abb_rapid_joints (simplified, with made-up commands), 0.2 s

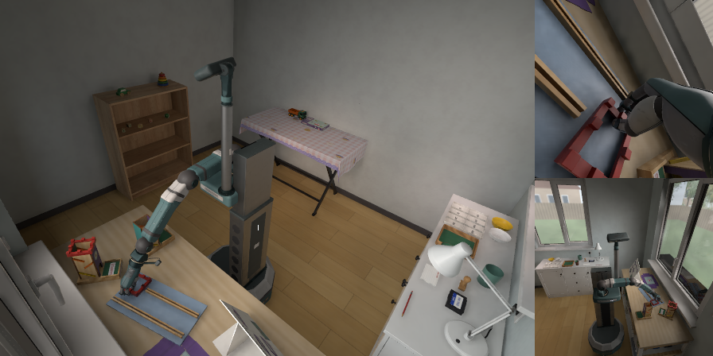R joints -95 84 49 8 -17, -8 741 27, 17 7 -98, -31 95 1, 9, tips 16 34 124, 21 58 125, 4 58 125. Torso joints 704. Base. Camera -951 1032 1284, 49 -66 -56, -77 -63 8
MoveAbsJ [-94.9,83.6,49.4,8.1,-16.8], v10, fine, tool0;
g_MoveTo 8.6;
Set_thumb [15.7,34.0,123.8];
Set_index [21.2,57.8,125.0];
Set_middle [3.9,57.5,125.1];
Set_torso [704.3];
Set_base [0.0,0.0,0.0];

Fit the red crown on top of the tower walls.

MoveAbsJ [-94.9,82.9,50.1,8.1,-16.8], v20, fine, tool0;
g_MoveTo 0.0;
Set_thumb [16.3,46.7,119.3];
Set_index [20.8,49.4,122.1];
Set_middle [4.2,52.5,123.0];
Set_base [0.1,0.0,0.0];
